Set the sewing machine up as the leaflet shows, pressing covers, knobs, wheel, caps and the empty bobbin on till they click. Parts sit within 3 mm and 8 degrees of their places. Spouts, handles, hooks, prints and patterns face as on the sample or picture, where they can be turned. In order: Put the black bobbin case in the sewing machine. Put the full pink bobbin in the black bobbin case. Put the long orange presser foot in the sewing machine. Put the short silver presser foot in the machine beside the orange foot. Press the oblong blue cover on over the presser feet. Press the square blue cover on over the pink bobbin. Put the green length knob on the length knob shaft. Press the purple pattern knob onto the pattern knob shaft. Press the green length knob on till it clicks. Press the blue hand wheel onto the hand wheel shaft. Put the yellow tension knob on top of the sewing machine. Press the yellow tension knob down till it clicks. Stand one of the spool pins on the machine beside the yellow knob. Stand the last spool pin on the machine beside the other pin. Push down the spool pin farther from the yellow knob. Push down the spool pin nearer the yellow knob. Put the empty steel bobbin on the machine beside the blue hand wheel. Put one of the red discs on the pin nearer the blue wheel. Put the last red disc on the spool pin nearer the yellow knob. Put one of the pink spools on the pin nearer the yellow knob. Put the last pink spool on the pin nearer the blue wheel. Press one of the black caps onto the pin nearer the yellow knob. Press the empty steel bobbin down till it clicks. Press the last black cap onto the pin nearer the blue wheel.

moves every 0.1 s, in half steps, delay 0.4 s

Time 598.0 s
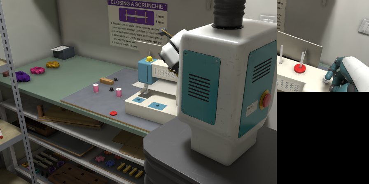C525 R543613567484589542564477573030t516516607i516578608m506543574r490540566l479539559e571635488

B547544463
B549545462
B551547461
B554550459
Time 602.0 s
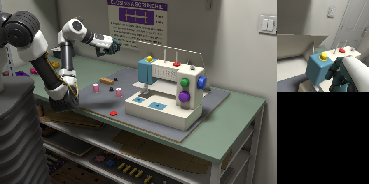C525 R464613607521589539597477501030t516516607i516578608m506543574r490540566l479539559e422635534

hold
hold
hold
hold
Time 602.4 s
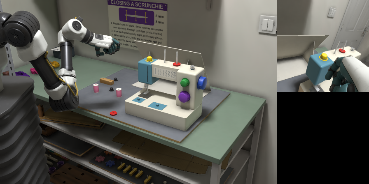C525 R464613607521589539597476501030t516516607i516578608m506543574r490540566l479539559e422635534

hold
hold
hold
hold
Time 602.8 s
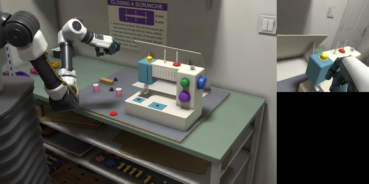C525 R464613607521589539597476501030t516516607i516578608m506543574r490540566l479539559e422635534

R495516496498504504500
R495538491495510506500
R496568485491516509500
R496586480490520513500
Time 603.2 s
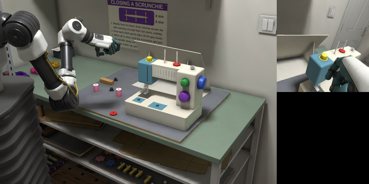C525 R464613607521589539597477501030t516516607i516578608m506543574r490540566l479539559e422635534

R495602478488522516500
R493604477486524516500
R492608474486524516500
R490608473486524516500
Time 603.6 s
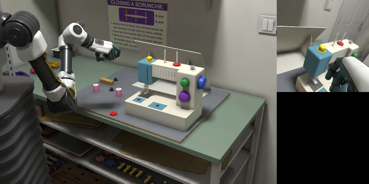C525 R464622605520592535598481494030t516516607i516578608m506543574r490540566l479539559e420636532

R490610473486526516500
R491608476486526516500
R491602476486524516500
R493596477487522514500
